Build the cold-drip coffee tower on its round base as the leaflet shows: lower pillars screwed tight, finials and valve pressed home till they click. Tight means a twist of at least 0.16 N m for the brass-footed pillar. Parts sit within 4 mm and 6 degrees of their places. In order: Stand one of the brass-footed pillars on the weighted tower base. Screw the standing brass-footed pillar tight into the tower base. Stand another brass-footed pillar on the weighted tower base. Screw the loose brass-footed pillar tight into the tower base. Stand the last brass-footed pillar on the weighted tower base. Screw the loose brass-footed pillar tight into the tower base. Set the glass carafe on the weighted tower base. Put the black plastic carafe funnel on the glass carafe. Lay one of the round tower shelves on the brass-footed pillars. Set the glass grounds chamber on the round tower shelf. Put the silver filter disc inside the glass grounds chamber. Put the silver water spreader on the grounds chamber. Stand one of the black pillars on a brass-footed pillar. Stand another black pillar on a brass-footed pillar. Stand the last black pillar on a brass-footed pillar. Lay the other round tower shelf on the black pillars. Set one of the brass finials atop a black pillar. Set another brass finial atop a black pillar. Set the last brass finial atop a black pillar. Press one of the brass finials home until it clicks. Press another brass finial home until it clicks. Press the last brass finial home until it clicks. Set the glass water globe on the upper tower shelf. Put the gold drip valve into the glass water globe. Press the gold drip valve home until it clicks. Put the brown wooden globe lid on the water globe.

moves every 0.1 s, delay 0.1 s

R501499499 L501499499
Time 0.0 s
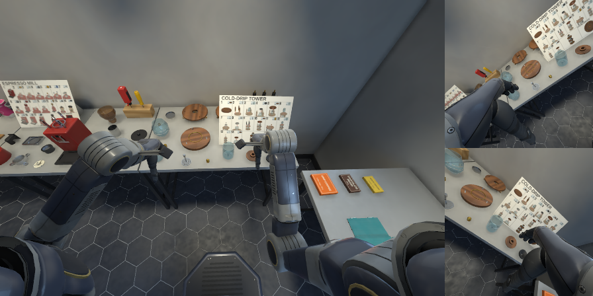C551 R535634350500600500496500600096t515488623i521606624m504606625r487607622l472604602e546631265 L447615326500600500504500400096t515512623i521394624m504394625r487393622l472396602e395607262 E498551

hold
R501498500501500501500
R502494502503499501500
R503490505505498502500
R504486507507498503500e506500503
R505483508509497504500e510500503
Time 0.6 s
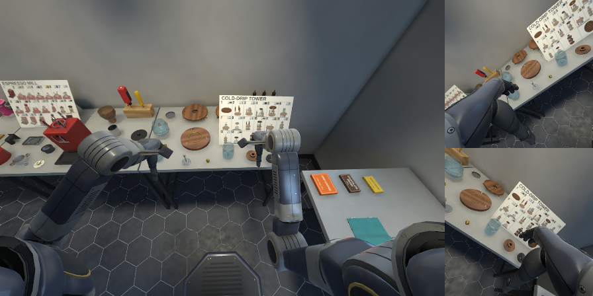C551 R536630352497600507494493600096t515488623i521606624m504606625r487607622l472604602e548631265 L447615326500600500504500400096t515512623i521394624m504394625r487393622l472396602e395607262 E498551

R506479510510496504500e510499504
R506474511512496504500e509499505
R506468511514495505500e511499506
R505464510514494504500e513498508
R505461510515493503500e516496511
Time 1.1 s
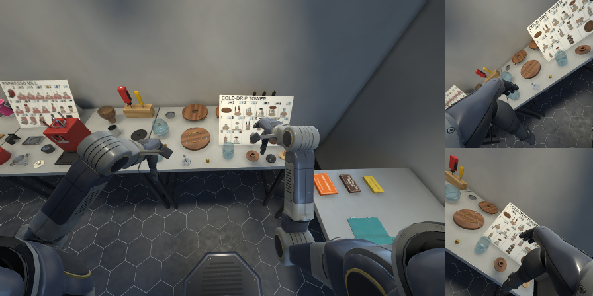C551 R538615359488595528487470595096t515488623i521606624m504606625r487607622l472604602e553631269 L447615326500600500504500400096t515512623i521394624m504394625r487393622l472396602e395607262 E498551

R504458509515492503500e519495513
R503456507515491501500e523493516
R503455505515489499500e527490517
R503458502513488497500e532488517
R504462498511488495500e536485515
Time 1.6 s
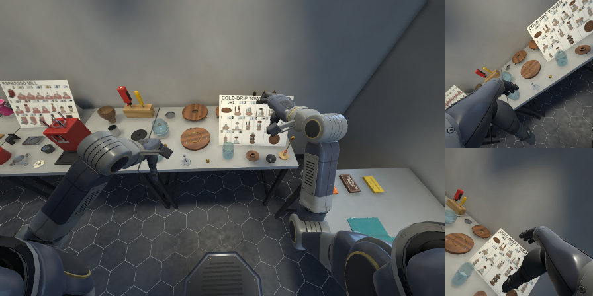C551 R540591364481585550470447579096t515488623i521606624m504606625r487607622l472604602e567626277 L447615326500600500504500400096t515512623i521394624m504394625r487393622l472396602e395607262 E498551

R505468494510487493500e540483511
R506475491508487491500e544481506
R508483488505488490500e546478501
R511491486502489489500e547477494
R513499484500490489500e546475488
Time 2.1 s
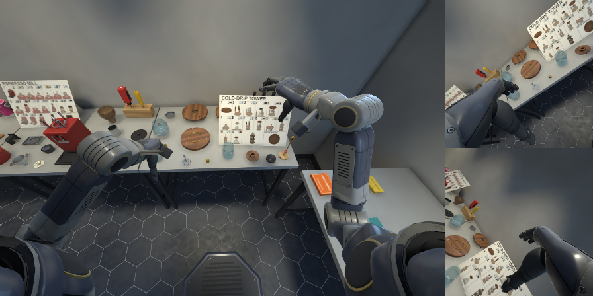C551 R543579360483581556444446562096t515488623i521606624m504606625r487607622l472604602e591615279 L447615326500600500504500400096t515512623i521394624m504394625r487393622l472396602e395607261 E498551

R516507482497491489500e545474483
R519513481494492490500e543473478
R522517480491493491500e539471474
R525520479489496492500e535470471
R528523478487498494500e531470468
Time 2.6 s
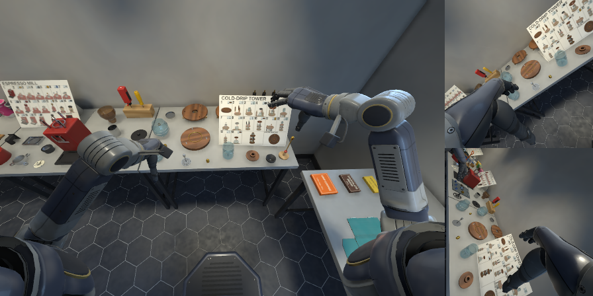C551 R553586351491589545428463558096t515488623i521606624m504606625r487607622l472604602e609603270 L447615326500600500504500400096t515512623i521394624m504394625r487393622l472396602e395608262 E498551

R530523477486499496500e527470467
R530522476486501497500e522471467
R529521476486503498500e517472469
R527518477487504500500e513474471
R525515478488504501500e509478474
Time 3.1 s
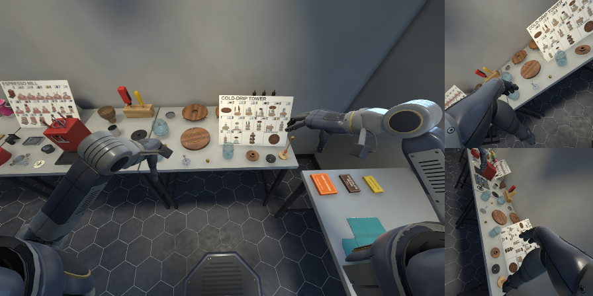C551 R571599336497598519428485568096t515488623i521606624m504606625r487607622l472604602e624585248 L447615326500600500504500400096t515512623i521394624m504394625r487393622l472396602e395607262 E498551

R522513480489504501500e507479477
R518510482491504500500e505482481
R514508485494503500500e502487486
R509505489496503501500e501491489
R505502494497502501500
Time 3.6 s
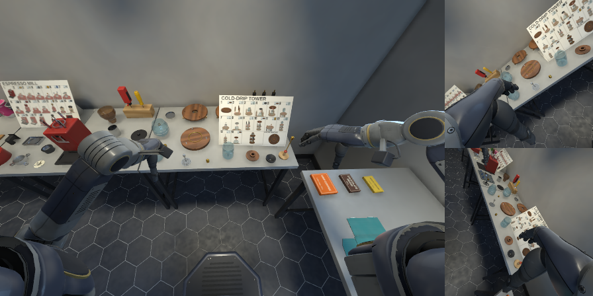C551 R580605327496600505433494574096t515488623i521606624m504606625r487607622l472604602e626577238 L447615326500600500504500400096t515512623i521394624m504394625r487393622l472396602e395607262 E498551

hold
R499500499 L499500499
hold
R499499498
hold
hold
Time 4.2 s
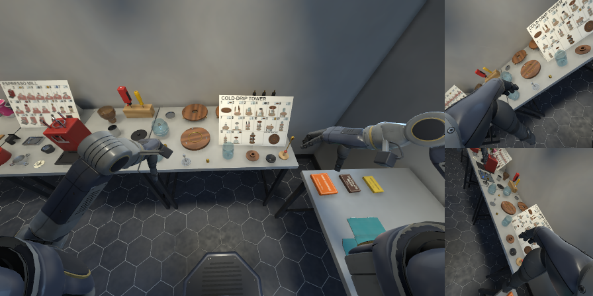C551 R581605327496600504433495574096t515488623i521606624m504606625r487607622l472604602e626577237 L447615326500600500504500400096t515512623i521394624m504394625r487393622l472396602e395608262 E498551

hold
R499499498
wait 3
B501500500
R500499499 B505500500
B512499500
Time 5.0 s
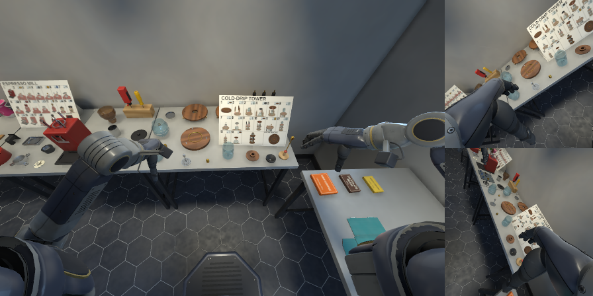C551 R580605327496600504433495574096t515488623i521606624m504606625r487607622l472604602e626577238 L447615326500600500504500400096t515512623i521394624m504394625r487393622l472396602e395608262 E498551

B519498500
B526498500
B532498501
B537497501
B542496501
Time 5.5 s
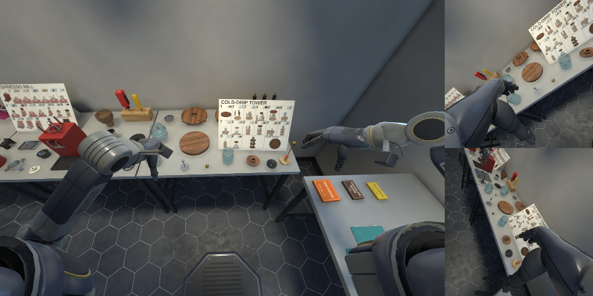C551 R580605327496600504433495574096t515488623i521606624m504606625r487607622l472604602e626577240 L447615326500600500504500400096t515512623i521394624m504394625r487393622l472396602e395608264 E498551

B547496500
B551496500
B554496501
B557496501
B559496501
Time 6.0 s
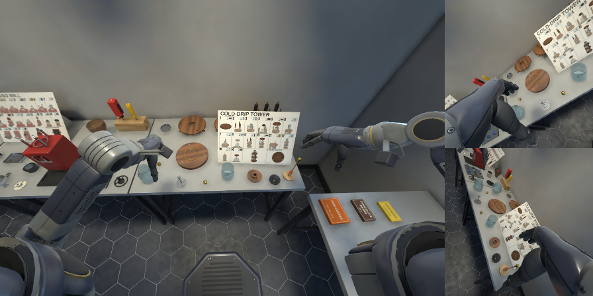C551 R580605327496600504433495574096t515488623i521606624m504606625r487607622l472604602e626577241 L447615326500600500504500400096t515512623i521394624m504394625r487393622l472396602e395608265 E498551

B561496501
B561495501
B561495500
B560495500
B558496501
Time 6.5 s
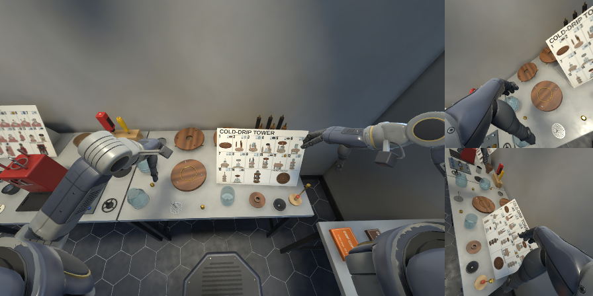C551 R580605327496600504433495574096t515488623i521606624m504606625r487607622l472604602e626577240 L447615326500600500504500400096t515512623i521394624m504394625r487393622l472396602e395607265 E498551

B556496501
B553496501
B549496500
B544496500
B539497500
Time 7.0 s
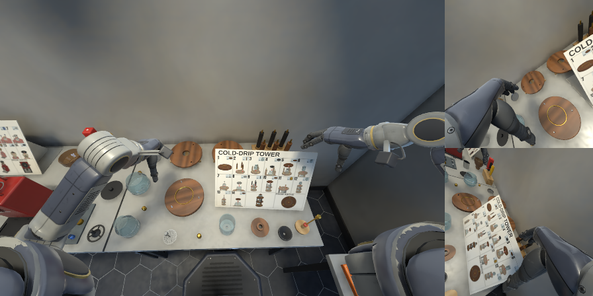C551 R581605326496600504433495574096t515488623i521606624m504606625r487607622l472604602e627577238 L447615326500600500504500400096t515512623i521394624m504394625r487393622l472396602e395607263 E498551

B534497501
B528498501
B522498500
B516499500
B509500500
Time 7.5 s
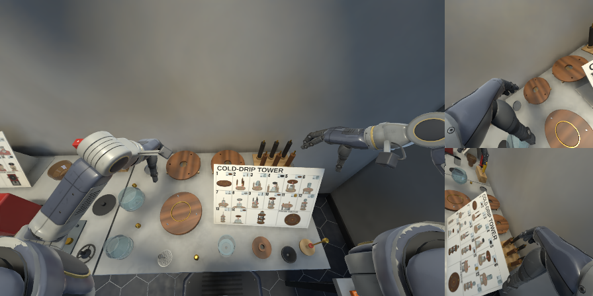C551 R580605326496600504433495574096t515488623i521606624m504606625r487607622l472604602e626577236 L447615325500600500504500400096t515512623i521394624m504394625r487393622l472396602e395607261 E498551

hold
hold
hold
E499513
E497536
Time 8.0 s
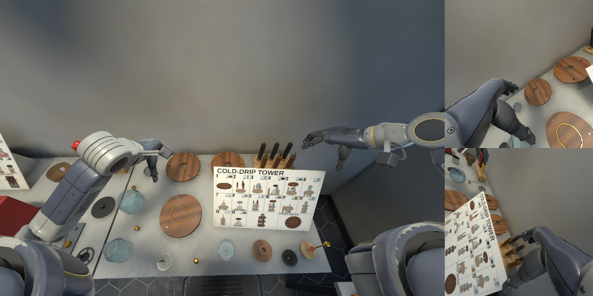C551 R581605327496600504433495574096t515488623i521606624m504606625r487607622l472604602e626577238 L447615326500600500504500400096t515512623i521394624m504394625r487393622l472396602e395608262 E498551

E496557
E496559
E497541
hold
hold
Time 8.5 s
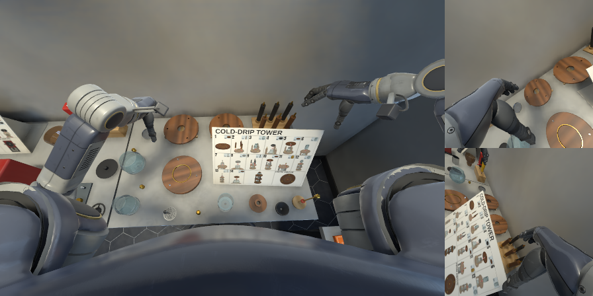C565 R579601331496600504432495573096t515488623i521606624m504606625r487607622l472604602e626573243 L445611329500600500505500400096t515512623i521394624m504394625r487393622l472396602e394603264 E497565

hold
hold
hold
hold
hold
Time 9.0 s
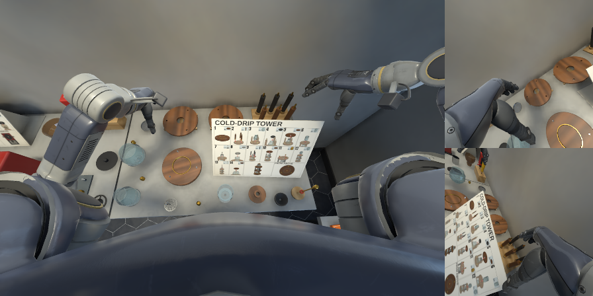C566 R579601332496600504432495573096t515488623i521606624m504606625r487607622l472604602e626572243 L445611329500600500505500400096t515512623i521394624m504394625r487393622l472396602e394603264 E497566

Rr500498500
Ri501500500m501500500r500475500l501490505
Ri502500500m502500500r501445484l504460505
Rr502440459l507437484
Ri502500500r502460446l506447458
Rr501486460l503474456
Rr501498482l501496471
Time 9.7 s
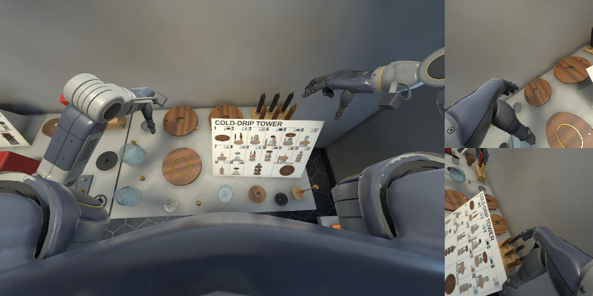C566 R579601332496600504432495573096t515488623i523605624m506606625r489541576l478538579e626572243 L445611329500600500505500400096t515512623i521394624m504394625r487393622l472396602e394603264 E497566

hold
R500501500t500505501i500492501m500495500l500500495 L498499499
R501505506t500512501i500485501m500488500r500500499 L490498497500502500500
R502510512500499500500i500486501m500488500 L479498495501504500500
R503516520t500513500i500489500m500488500 L466497493502506500500
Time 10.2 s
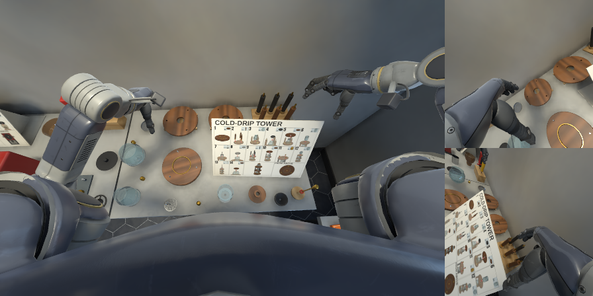C566 R579602333496600504432495573092t515493624i524597626m506601625r490540567l478539560e626573244 L444611329500600500504500400096t515512623i521394624m504394625r487393622l472396602e393603262 E497566

R505522528500498500500t500513500i500489500m500488500 L455496491502508500500
R507529535t500514500i500489500m500488500e497509530 L446497490502510500500e497501450
R508534540501498499500t500513500i500490500m500488500e495509532 L441499489502511500500
R509536541501497499500t500505500i500495500m500495500 L445502489502510500500
R509537541t500503500i500497500m500495500 L455506491502508500500
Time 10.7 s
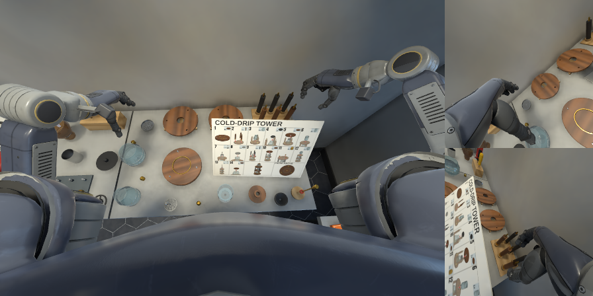C566 R583617352496600503429495570050t515514624i524578626m506581625r490540566l478539559e623579263 L416610324500600503487504401096t515512623i521394624m504394625r487393622l472396602e393605235 E497566

R509538540501498500500t500499500m500499500 L470510494502506500500
R508537537501498500500t500509499i499494499m500494499r500500499l501501499 L483512496501504500500
R507534530501498499500t500502500i500499500m501498500r500501500l501500500e486508529 L493508498
R505530522t500510499i500495499m500494499r500500499l501500499e487507523
R503523512t500498500i500503500m500501500r500500501l500500501e490507513
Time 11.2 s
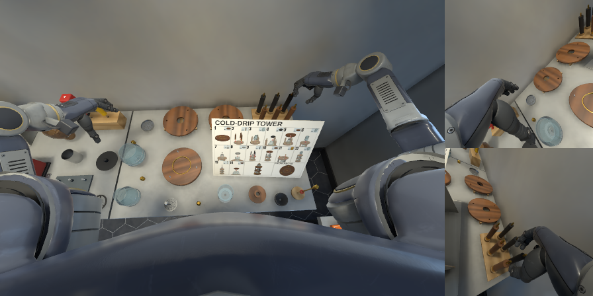C566 R587637372496600503426495567041t515520624i523574625m506576625r490540566l479539559e615585279 L404614322501600506479506402096t515512623i521394624m504394625r487393622l472396602e396607230 E497566

R501517503i500502500
R500508500t500495501
R500502499
hold
hold
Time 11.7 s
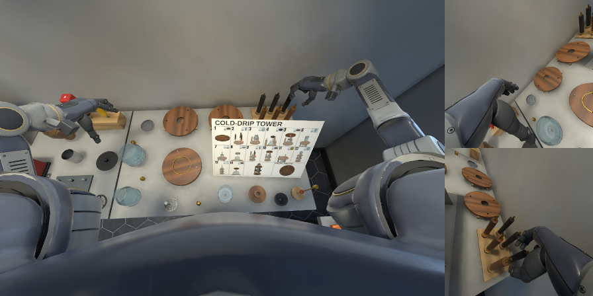C566 R588644374496600504426495567044t515517625i523576625m506576625r490540566l479539560e614588280 L404614322501600506479506402096t515512623i521394624m504394625r487393622l472396602e396607230 E497566

hold
hold
R500499499
R500499500
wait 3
R500502499
R500506499
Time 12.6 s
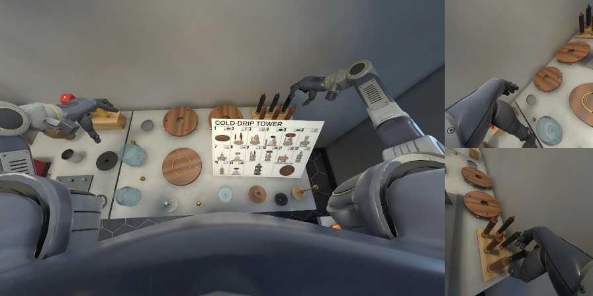C566 R588644374496600504426495567044t515517625i523576625m506576625r490540566l479539560e614588281 L404614322501600505479506402096t515512623i521394624m504394625r487393622l472396602e396607230 E497566

R500515499
R500524499
R500532499
R500535499e489513506
R500530498e491510506
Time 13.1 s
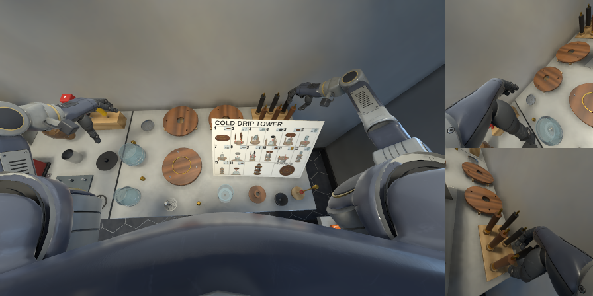C566 R588657374496600503426495567044t515517625i523576625m506576625r490540566l479539560e609594282 L404614322501600505479506402096t515512623i521394624m504394625r487393622l472396602e396607230 E497566

R500522498500500500500e492507505
R500511499
hold
R500499499
hold
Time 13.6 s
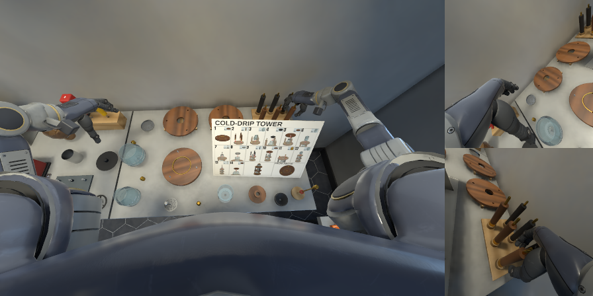C566 R588665374496600503426495567044t515517625i523576625m506576625r490540566l479539560e607596283 L404614322501600505479506402096t515512623i521394624m504394625r487393622l472396602e396607230 E497566

Rt500506500i500496500m500497501
Ri500495500m500496500
Rt500507500m500495500
Rt500505500i500495500m500495500
Rt500505500i500495500m500495500
Rt500505500m500495500
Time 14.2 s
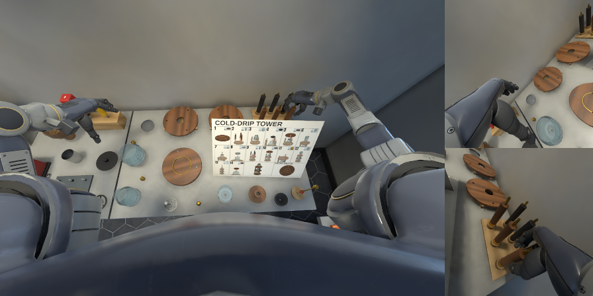C566 R588665374496600503426495567031t515525625i523570625m506571625r490540566l479539560e607596283 L404614322501600505479506402096t515512623i521394624m504394625r487393622l472396602e396607230 E497566

Rt500505500i500495500m500495500
Rt500505500i500495500m500495500
Rt500505500i500495500m500495500
Rt500500499i500501500m500495500
Rt500504499i500498500m500499500
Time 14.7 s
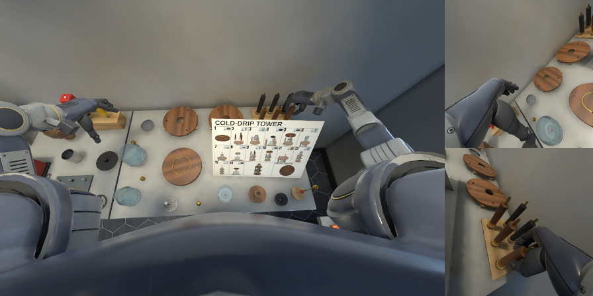C566 R588665374496600503426495567021t515529625i524564626m506564625r490540566l479539560e607596283 L404614322501600505479506402096t515512623i521394624m504394625r487393622l472396602e396607230 E497566

Rt500509498i500497499m500498499r500500498l500500499
Rt501512497i499495499m500498498r500500497l501500497
Rt501510497m500497498
Ri499494498m500495498r500500497
Rt501509498r500500497l501500497
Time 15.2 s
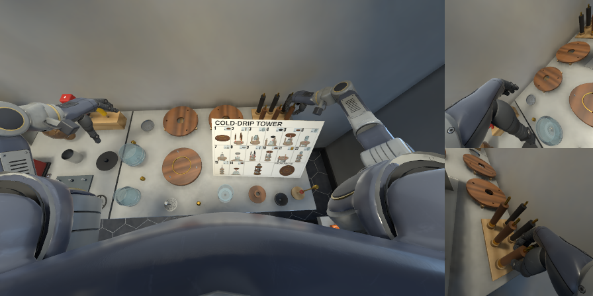C566 R588665374496600503426495567019t515531624i524564626m506564625r490540564l479539557e607596283 L404614322501600505479506402096t515512623i521394624m504394625r487393622l472396602e396607230 E497566

hold
Ri499495499r500500497
Rr500500497l500500498
R500498499
R500490499
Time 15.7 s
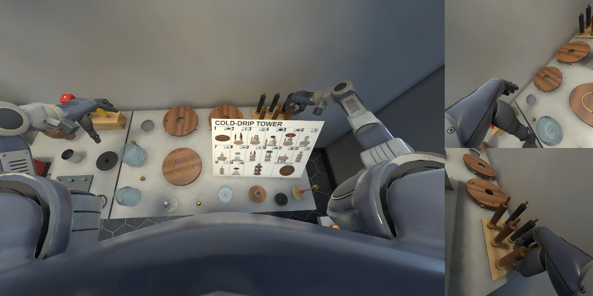C566 R588665374496600503426495567019t515530625i524564626m506564625r490540559l479539554e607596283 L404614322501600505479506402096t515512623i521394624m504394625r487393622l472396602e396607230 E497566

R500480499r500501498l500501498
R500467499
R500457499t501511497e514483497
R500447499t501512497i499494498m500495498r499501499l500501499e516477497
R499443498t501513496i499493498e514475499
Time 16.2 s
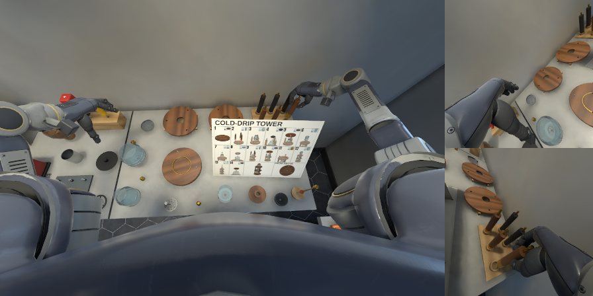C566 R588645374496600504426495567019t515531625i524564626m506564625r490541557l479541552e613588281 L404614322501600505479506402096t515512623i521394624m504394625r487393622l472396602e396607230 E497566

R499446499m500494498r499501499e511476500
R497454499500499501500r500502499l500501499e508479503
R487462499500497501500e505482506
R475467499500494500500
R460472498500490500500
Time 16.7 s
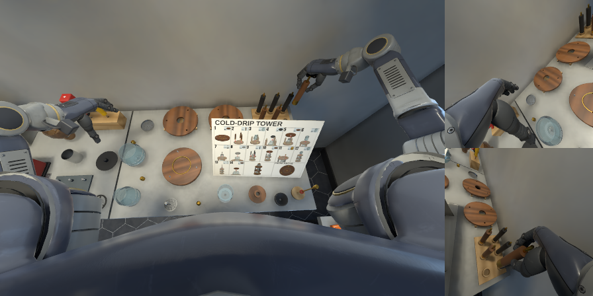C566 R582622374496600503423495564018t515531624i524564626m506564625r490543556l478542550e617577282 L404614322501600505479506402096t515512623i521394624m504394625r487393622l472396602e395607230 E497566

R449476497500487500500
R443481494500486500500e491489521
R441485492500485500500e489490522
R440489490500485500500e485495524
R440491488500485501500e483497524
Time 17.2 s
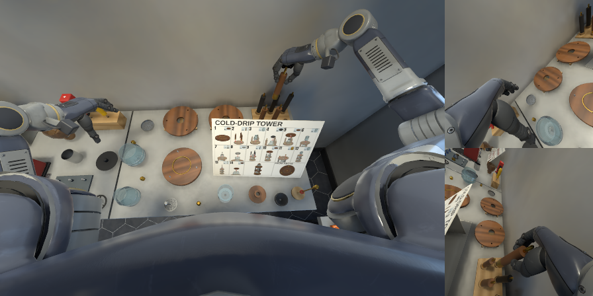C566 R552612371496600502409495541018t515531624i524564626m506564625r490543556l478542550e612573293 L404614322501600505479506402096t515512623i521394624m504394625r487393622l472396602e396607230 E497566

R441493486500484501500e481497524
R442495484500484500500e479497524
R442496481500484500500e476500524
R443498479500484500500e474501523
R444500476500483501500e473501522
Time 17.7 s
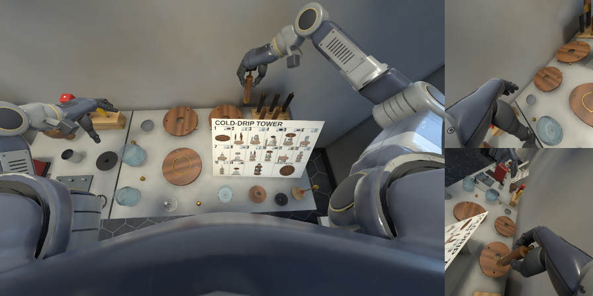C566 R520610362495600500401495512018t515531624i524564626m506564625r490543556l478542550e600572306 L404614322501600505479506402096t515512623i521394624m504394625r487393622l472396602e396607230 E497566

R445502474500483501500e471501521
R446503472500484500500e469501520
R448504469500484500500e468502518
R450506467500484501500e467503516
R451508465500484501500e465505514
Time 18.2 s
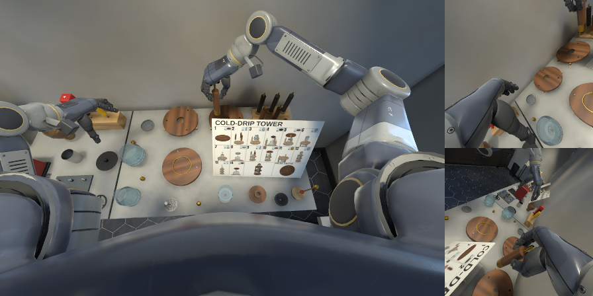C566 R491613347495600499402495481018t515531624i524564626m506564625r490543556l478542550e584572316 L404614322501600505479506402096t515512623i521394624m504394625r487393622l472396602e396607230 E497566

R453510464500484500500e464505512
R454511462500484500500e462505510
R456513460501484501500e462505508
R459515459501485501500
R461518458500486501500
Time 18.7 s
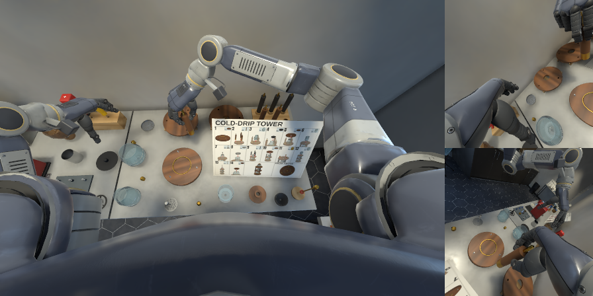C566 R465620326496600498412495452018t515531624i524564626m506564625r490543556l478542550e563575321 L404614322501600505479506402096t515512623i521394624m504394625r487393622l472396602e396607230 E497566

R463521457500486500500
R465525458500486500500e460511496
R468528459500487501500t502512497e460511494
R472534461500488501500e464515490
R476539464500490501500e467518487
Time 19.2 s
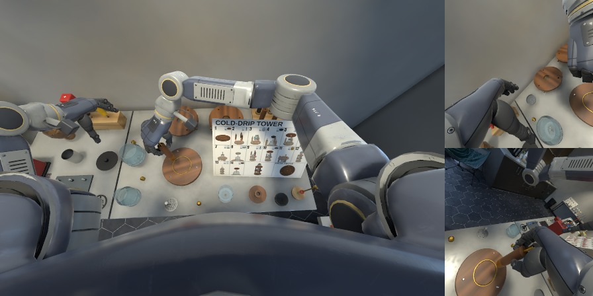C566 R447635304497600496427495432018t516531625i524564626m506563625r490543556l478542550e542582319 L405614322501600505479506402096t515512623i521394624m504394625r487393622l472396602e397607230 E497566

R483542473500493501500e474519486
R491541483500495501500
R497533492
R499523497
R501512499
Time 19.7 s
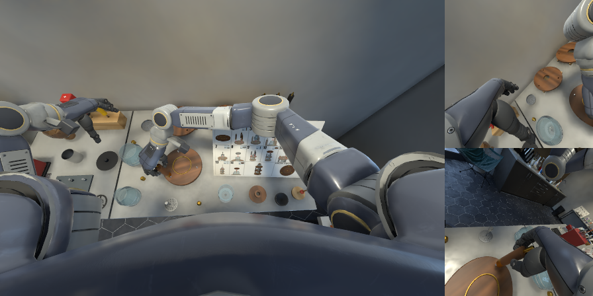C566 R441655296496600496433494426018t516531625i524564626m506563625r490543556l478542550e533591312 L405614322501600505479506402096t515512623i521394624m504394625r487393622l472396602e397607230 E497566

hold
hold
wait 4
R502499499
hold
hold
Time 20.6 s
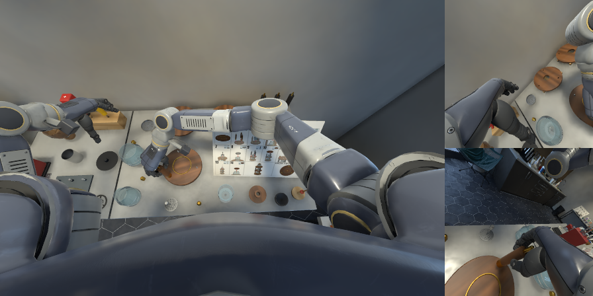C566 R441656296496600496433494426018t516531625i524564626m506563625r490543556l478542550e533592312 L405614322501600505479506402096t515512623i521394624m504394625r487393622l472396602e397607230 E497566

R501499499
hold
R500500498
R500502498
R501504498
R501506499
R501506499
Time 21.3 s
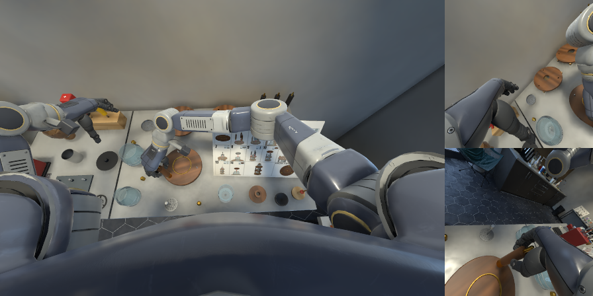C566 R441657295496600496433494426018t516531625i524564626m506563625r490543556l478542550e533593311 L405614322501600505479506402096t515512623i521394624m504394625r487393622l472396602e397607230 E497566

R501506499500500500500
R501506499
R501507499
hold
hold
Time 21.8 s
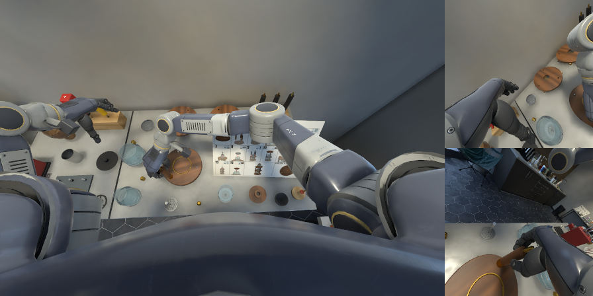C566 R441661296496600496433494426018t516530625i524563625m506563625r490543556l478542550e532594310 L405614322501600505479506402096t515512623i521394624m504394625r487393622l472396602e396607230 E497566

R501502498
hold
hold
R501502498500503500500
R501502498500506500500t500513496m500496498e505500502
R502502498500510500500
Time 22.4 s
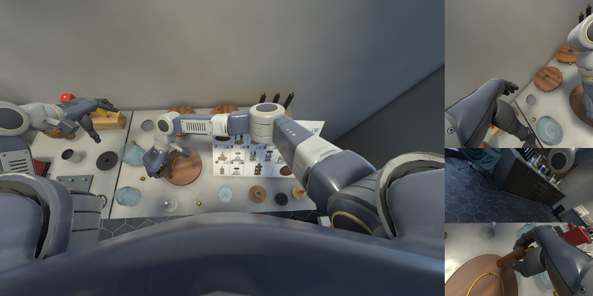C566 R441661296496600496431494428018t516530625i524563625m506563625r490543556l478542550e533594311 L405614322501600505479506402096t515512623i521394624m504394625r487393622l472396602e396607230 E497566

R501502499500515500500
R501502499500523500500
R501502499500530500500e520497506
R502502498500533500500e518501503
R502502498500532500500e517514494
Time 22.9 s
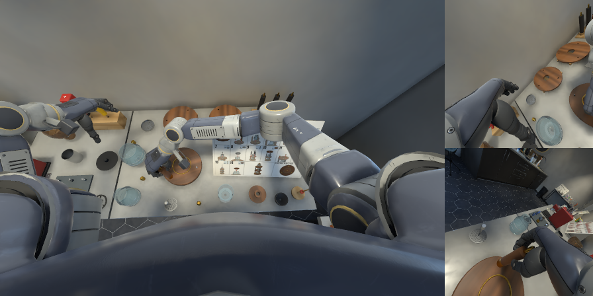C566 R441661296495600498408495461018t514530624i524563625m506563625r490543556l478542550e542594313 L404614322501600506479506402096t515512623i521394624m504394625r487393622l472396602e396607230 E497566

R501502498500532500500e514526485
R501501498500532500500t503512497m500494498
R501501498500535500500
R500501498501538500500
R500501498501542500500
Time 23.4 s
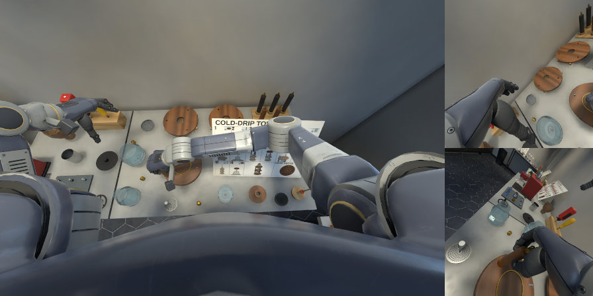C566 R441661295495600500401495514018t514531624i524563625m506564625r490543556l478542550e547605305 L404614322501600505479506402096t515512623i521394624m504394625r487393622l472396602e396607230 E497566

R501501498501544501500t504513497
R501501499501532501500e483512481
R501501499501514500500
hold
hold
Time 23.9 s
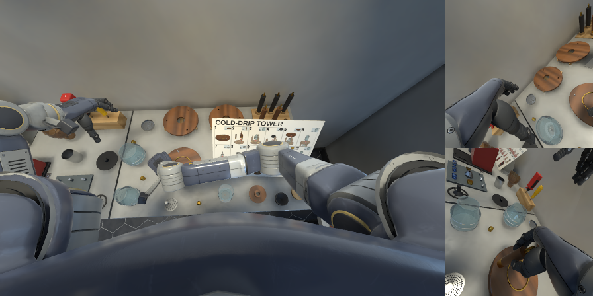C566 R441661295495600504426494567018t514531624i524563625m506564625r490543556l478542550e541615293 L405614322501600505479506402096t515512623i521394624m504394625r487393622l472396602e396607231 E497566

R501501499500499500500t503511497i499495498m500495498
R501501499500497500500t501505499i500498499m500498499
R501501499500494500500t500499500i500501500m500501500
R501501499500488499500t499498500i500502500m500502500
R500500500498475497500t499497500i500503500m500503500
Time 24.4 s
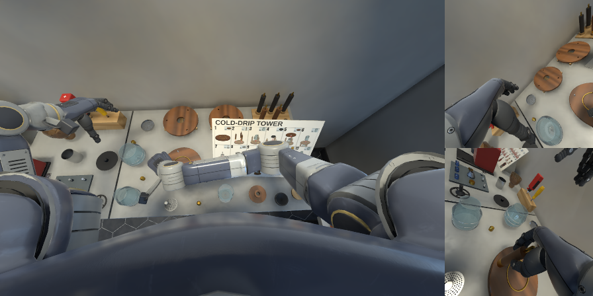C566 R441661295495600503421494561020t515529625i524564625m506565625r490543556l478542550e542615294 L405614322501600506479506402096t515512623i521394624m504394625r487393622l472396602e396607230 E497566

R500499500497462494500t499496500i500504500m500504500e504474530
R500497501497457492500t500496500i500504500m500505500r500499504l500498503
R500496501499456491500m500502500l500499503
R499496499500455491500r500498507l501498506
R499496498501454491500l501499503
